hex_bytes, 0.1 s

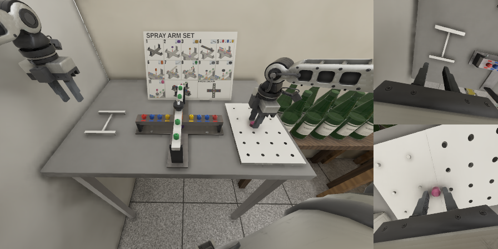R 268 396 393, 0 100 0, -1 0 -100, 34. L -374 271 379, 0 100 -1, 100 0 -1, 36. Base. Head -20 46. Camera 419, 0 72 69, 100 0 0

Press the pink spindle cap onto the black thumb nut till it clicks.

7FE7FF807800800800B02800800800800800800AD2800800800800800
